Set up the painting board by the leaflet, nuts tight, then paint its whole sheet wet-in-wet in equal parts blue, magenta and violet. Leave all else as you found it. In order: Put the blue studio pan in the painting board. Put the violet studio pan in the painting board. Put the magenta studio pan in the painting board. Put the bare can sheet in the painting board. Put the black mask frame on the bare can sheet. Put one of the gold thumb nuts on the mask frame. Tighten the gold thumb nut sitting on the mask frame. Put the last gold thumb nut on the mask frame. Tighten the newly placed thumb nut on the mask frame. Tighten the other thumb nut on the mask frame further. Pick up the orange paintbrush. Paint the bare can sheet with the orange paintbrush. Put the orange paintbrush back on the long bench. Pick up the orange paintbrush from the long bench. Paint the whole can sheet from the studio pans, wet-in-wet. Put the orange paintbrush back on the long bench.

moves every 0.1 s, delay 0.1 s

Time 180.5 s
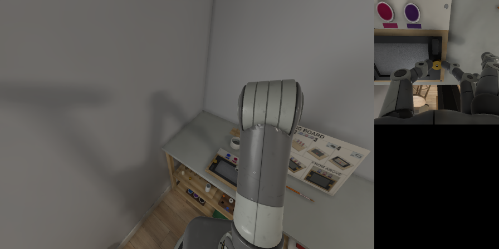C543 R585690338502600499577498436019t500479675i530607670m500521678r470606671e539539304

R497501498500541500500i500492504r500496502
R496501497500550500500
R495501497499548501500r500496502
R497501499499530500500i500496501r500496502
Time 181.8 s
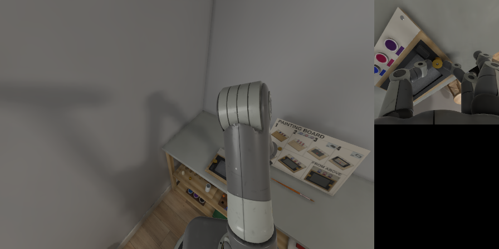C543 R584690338501600498509498400024t500477675i530594676m500525679r470598675e530543309

R500492500500499500500t500494500i500513493m500503499r500512493
R497483503500496500500t500495501i500517491r500514492
R492477506499490500500i500522488m500502500r500520486
R485481511499480500500i500515491r500514489
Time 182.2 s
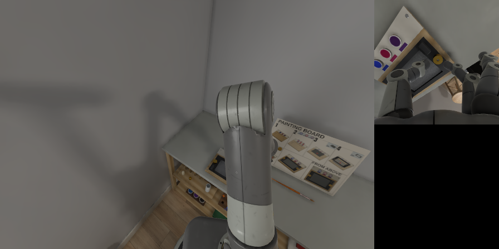C543 R583683339501600498517498401033t500471675i530611667m500527678r470612667e528540303

R478489517500472500500i500512491r500512490
R474495520500467500500
R473497521500465500500
R473499521500464500500i500505496r500502498
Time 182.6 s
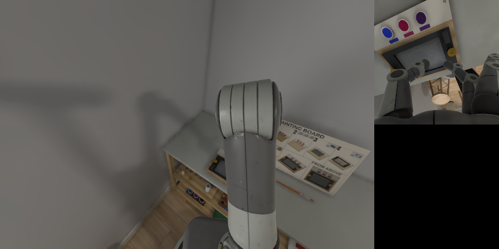C543 R574680346502600498555497416034t500471676i530619662m500528678r470623658e526538299

R472500521500464501500i500505496
R472500521500465501500i500505496
R472499521500465500500
R472500521500465500500
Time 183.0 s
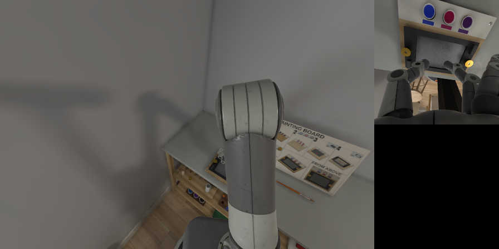C543 R560679357503600499593497464034t500471676i530624658m500528678r470624657e525538299

R473501520500466501500
R476501518500469501500
R479501516501473501500
R482503513501478501500
